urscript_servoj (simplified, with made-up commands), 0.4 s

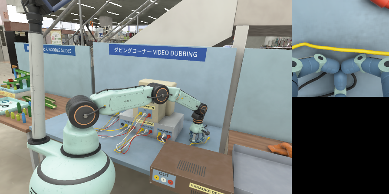R joints 34 73 40 4 60 -150, 562 -402 -1, 3 -2 -100, -40 91 -3, 5, tips 0 -10 132, 9 5 132, -9 5 132. Torso joints 295. Base. Camera -521 -528 622, 87 41 -29, 43 -90 4
servoj([0.5992, 1.2754, 0.6922, 0.0725, 1.0431, -2.6178])
rq_move(247)
set_thumb([0.000, -0.010, 0.132])
set_index([0.009, 0.005, 0.132])
set_middle([-0.009, 0.005, 0.132])
set_torso([0.295])
set_base([0.000, 0.000, 0.0000])

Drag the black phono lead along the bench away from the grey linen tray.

servoj([0.5991, 1.2796, 0.6864, 0.0724, 1.0452, -2.6174])
rq_move(255)
set_thumb([0.000, -0.006, 0.133])
set_index([0.006, 0.003, 0.132])
set_middle([-0.004, 0.002, 0.132])
